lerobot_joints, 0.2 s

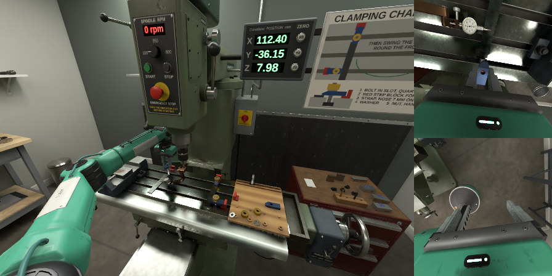R joints 162 71 -124 110 -57 115 -140, 393 -422 380, 0 0 -100, 0 -100 0, 110. L joints 71 63 -62 65 77 -96 13, 629 628 57, 0 1 -100, -25 97 1, 24. Torso joints 676. Base. Head 32 24. Camera 133 50 551, 77 48 -41, 53 -85 0
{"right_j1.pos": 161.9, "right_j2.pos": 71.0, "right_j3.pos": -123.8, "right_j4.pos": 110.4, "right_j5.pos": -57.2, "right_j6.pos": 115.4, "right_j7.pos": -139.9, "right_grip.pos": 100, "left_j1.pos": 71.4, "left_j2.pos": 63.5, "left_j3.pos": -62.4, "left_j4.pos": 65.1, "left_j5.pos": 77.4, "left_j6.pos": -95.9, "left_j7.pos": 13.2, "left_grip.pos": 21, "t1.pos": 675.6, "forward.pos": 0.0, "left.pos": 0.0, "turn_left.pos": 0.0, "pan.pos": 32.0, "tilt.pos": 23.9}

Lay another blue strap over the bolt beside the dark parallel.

{"right_j1.pos": 161.9, "right_j2.pos": 71.0, "right_j3.pos": -123.8, "right_j4.pos": 110.4, "right_j5.pos": -57.2, "right_j6.pos": 115.4, "right_j7.pos": -139.9, "right_grip.pos": 100, "left_j1.pos": 71.0, "left_j2.pos": 63.7, "left_j3.pos": -62.3, "left_j4.pos": 65.9, "left_j5.pos": 77.6, "left_j6.pos": -95.8, "left_j7.pos": 13.7, "left_grip.pos": 0, "t1.pos": 675.6, "forward.pos": 0.0, "left.pos": 0.2, "turn_left.pos": 0.0, "pan.pos": 32.0, "tilt.pos": 23.9}
